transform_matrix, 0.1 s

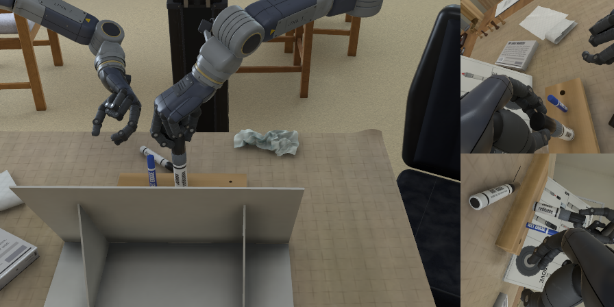R 437 -165 969, 79 -40 -47, 45 89 0, 36, tips 15 21 124, 24 72 126, 6 72 125, -10 40 66, -22 39 59. L 543 -6 1034, -5 0 -100, -32 95 2, 18, tips 15 -31 124, 24 -64 125, 6 -64 125, -10 -43 56, -22 -42 51. Base. Camera 1465 98 1691, -80 -1 -60, 0 100 -1
right matrix: -0.419 0.452 0.787 0.437 0.216 0.892 -0.397 -0.165 -0.882 0.004 -0.472 0.969; gripper: 0.036; thumb: 0.015 0.021 0.124; index: 0.024 0.072 0.126; middle: 0.006 0.072 0.125; ring: -0.010 0.040 0.066; little: -0.022 0.039 0.059
left matrix: -0.945 -0.323 -0.053 0.543 -0.324 0.946 0.003 -0.006 0.050 0.020 -0.999 1.034; gripper: 0.018; thumb: 0.015 -0.031 0.124; index: 0.024 -0.064 0.125; middle: 0.006 -0.064 0.125; ring: -0.010 -0.043 0.056; little: -0.022 -0.042 0.051
base: 0.000 0.000 0.000

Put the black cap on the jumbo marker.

right matrix: -0.419 0.452 0.787 0.437 0.217 0.892 -0.397 -0.165 -0.882 0.004 -0.472 0.968; little: -0.021 0.039 0.059
left matrix: -0.945 -0.323 -0.054 0.543 -0.324 0.946 0.003 -0.006 0.050 0.021 -0.999 1.032; gripper: 0.003; thumb: 0.016 -0.046 0.119; index: 0.023 -0.056 0.123; middle: 0.006 -0.056 0.122; little: -0.021 -0.041 0.052
